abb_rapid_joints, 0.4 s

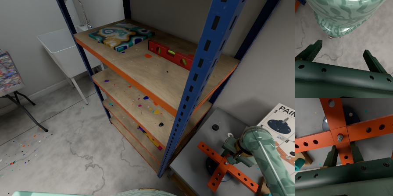R joints -8 26 3 112 70 -125 94, 297 -362 872, -1 -1 -100, 68 73 -1, 33. L joints 14 16 -130 29 -129 -9 -28, 43 249 544, -9 -24 -97, -95 33 1, 110. Torso joints 457. Base. Camera 110 3 1491, 66 3 -75, 5 -100 0
T_ROB_R: MoveAbsJ [-8.5,25.9,3.5,111.6,70.1,-125.3,93.5], vmax, fine, tool0;
T_ROB_R: g_MoveTo 33.3;
T_ROB_L: MoveAbsJ [14.0,16.3,-129.9,28.9,-129.3,-9.0,-27.7], vmax, fine, tool0;
T_ROB_L: g_MoveTo 110.0;
Set_torso [456.7];
Set_base [0.0,0.0,0.0];

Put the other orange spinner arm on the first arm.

T_ROB_R: MoveAbsJ [-8.6,25.8,3.3,111.6,69.8,-125.0,93.4], vmax, fine, tool0;
T_ROB_R: g_MoveTo 50.3;
Set_base [0.1,0.0,0.0];
